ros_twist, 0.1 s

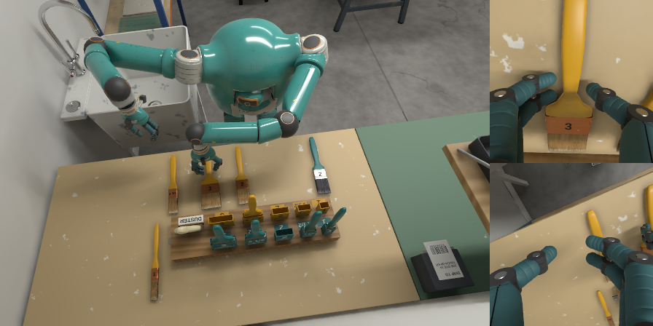R 286 -421 180, 1 0 -100, 33 94 0, 34, tips 0 -26 145, 12 25 146, -12 25 146. L 382 -221 31, 5 0 -100, 0 100 0, 35, tips 0 26 145, 12 -26 146, -12 -25 146. Base. Camera 906 -91 1010, -48 2 -88, 12 99 -5

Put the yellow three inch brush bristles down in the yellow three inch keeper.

right_twist: {linear: {x: 0.000, y: 0.000, z: 0.000}, angular: {x: 0.00, y: 0.00, z: 0.00}}
right_gripper: {position: 0.034}
right_thumb: {thumb_x: 0.000, thumb_y: 0.000, thumb_z: 0.000}
right_index: {index_x: 0.000, index_y: 0.000, index_z: 0.000}
right_middle: {middle_x: 0.000, middle_y: 0.000, middle_z: 0.000}
left_twist: {linear: {x: 0.001, y: 0.001, z: -0.045}, angular: {x: 0.00, y: 0.00, z: 0.00}}
left_gripper: {position: 0.029}
left_thumb: {thumb_x: 0.000, thumb_y: 0.000, thumb_z: 0.000}
left_index: {index_x: 0.000, index_y: 0.000, index_z: 0.000}
left_middle: {middle_x: 0.000, middle_y: 0.000, middle_z: 0.000}
cmd_vel: {linear: {x: 0.000, y: 0.000}, angular: {z: 0.00}}
